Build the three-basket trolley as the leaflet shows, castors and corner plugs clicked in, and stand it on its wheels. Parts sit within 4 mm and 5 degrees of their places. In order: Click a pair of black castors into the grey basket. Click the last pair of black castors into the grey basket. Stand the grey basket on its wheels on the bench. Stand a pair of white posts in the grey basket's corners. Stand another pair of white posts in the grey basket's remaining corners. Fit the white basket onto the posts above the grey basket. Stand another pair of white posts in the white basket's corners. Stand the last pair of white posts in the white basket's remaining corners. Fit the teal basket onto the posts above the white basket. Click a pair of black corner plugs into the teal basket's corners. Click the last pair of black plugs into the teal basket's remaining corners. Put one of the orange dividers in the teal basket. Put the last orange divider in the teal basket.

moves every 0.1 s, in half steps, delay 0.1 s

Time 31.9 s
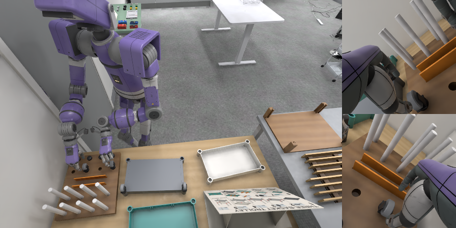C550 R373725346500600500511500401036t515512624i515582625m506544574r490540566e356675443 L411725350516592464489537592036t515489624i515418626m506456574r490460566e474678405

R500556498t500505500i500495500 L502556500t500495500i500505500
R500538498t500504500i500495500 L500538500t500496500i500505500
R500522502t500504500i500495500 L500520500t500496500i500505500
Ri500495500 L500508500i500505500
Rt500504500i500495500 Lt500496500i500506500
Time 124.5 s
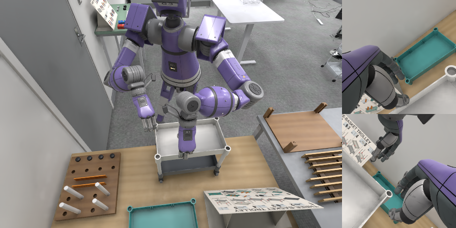C550 R475647357505599486538485409030t515524624i521570625m505569625r487570621e419646429 L508657332498598518495481598030t515476625i523431625m506431626r490459566e577622375

B540465501
B542463501
B544461500
B544461500
B543461500
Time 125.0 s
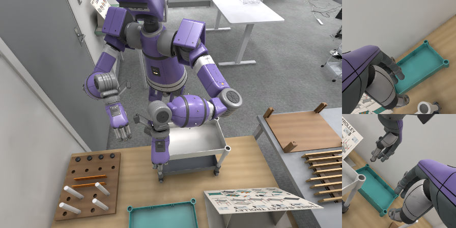C550 R450647345505599486538485409030t515524624i521570625m505569625r487570621e394646417 L483657321498598518495481598030t515476625i523431625m506431626r490459566e552622364

B542462500
B539465500
B537468500
B533471501
B529474501
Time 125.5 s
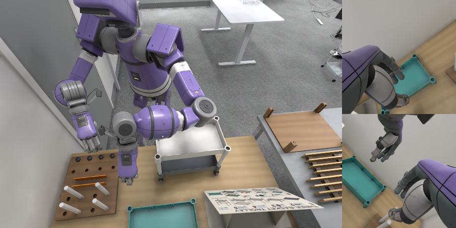C550 R423647333506599486538485409030t515524624i521570625m505569625r487570621e369646406 L457658309498598519495481598030t515476625i523431625m506431626r490459566e526622352

B524478500
B519483500
B513489500
B507494500
hold
